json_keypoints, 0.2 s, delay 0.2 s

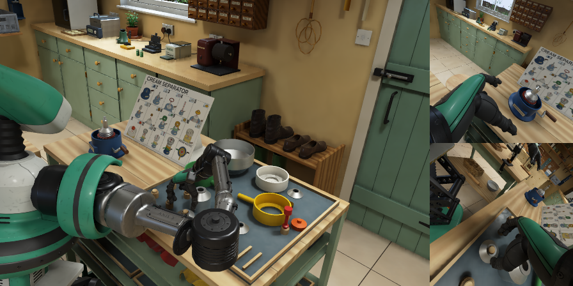R 324 -347 60, -1 0 -100, 37 93 0, 62, tips 15 8 124, 24 85 125, 6 85 126, -10 40 66, -22 39 60. L 577 242 172, 25 -78 -57, -95 -30 1, 96, tips 15 12 123, 23 -106 124, 6 -106 125, -10 -40 66, -21 -39 60. Base. Camera -562 -569 738, 88 13 -45, 17 -98 5
{"right": {"points": [324.8, -347.1, 180.3, 309.1, -385.0, 60.3, 338.9, -308.9, 60.2], "thumb": [14.7, 8.3, 124.1], "index": [23.5, 85.1, 125.4], "middle": [6.4, 84.8, 125.6], "ring": [-10.4, 40.2, 66.2], "little": [-21.6, 38.9, 59.9]}, "left": {"points": [547.1, 336.0, 240.4, 521.4, 224.4, 172.1, 631.9, 259.8, 171.3], "thumb": [15.1, 12.3, 123.0], "index": [23.2, -105.6, 124.3], "middle": [6.0, -106.2, 125.3], "ring": [-10.3, -39.7, 65.6], "little": [-21.1, -38.6, 60.4]}, "base": [0.0, 0.0, 0.000]}

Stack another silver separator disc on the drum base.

{"right": {"points": [316.3, -357.9, 175.8, 301.2, -395.8, 55.8, 330.0, -319.3, 55.8], "thumb": [14.7, 8.1, 124.1], "index": [23.5, 84.8, 125.3], "middle": [6.4, 85.0, 125.6], "ring": [-10.5, 40.3, 66.1], "little": [-20.9, 39.0, 60.3]}, "left": {"points": [547.5, 336.0, 240.0, 521.8, 224.5, 171.8, 632.2, 259.9, 170.9], "thumb": [15.1, 12.0, 123.1], "index": [22.6, -105.7, 124.2], "middle": [5.5, -106.2, 125.3], "ring": [-10.4, -39.7, 65.6], "little": [-20.6, -38.4, 60.9]}, "base": [-0.1, 0.0, 0.000]}
